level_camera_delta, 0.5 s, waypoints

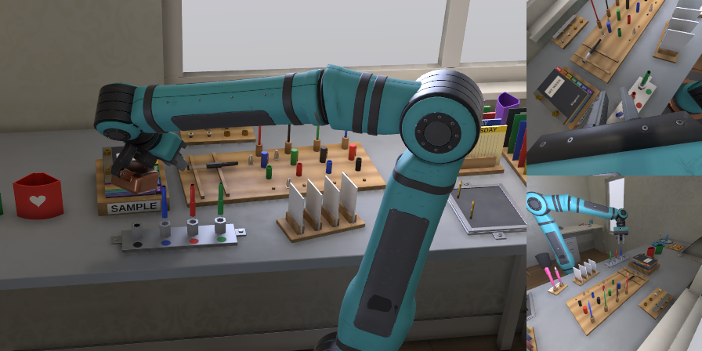R -144 879 1476, 36 76 54, 84 0 -55, 23. Camera 1047, 2 52 85, 100 -3 0

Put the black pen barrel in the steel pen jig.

R548513612457539540500
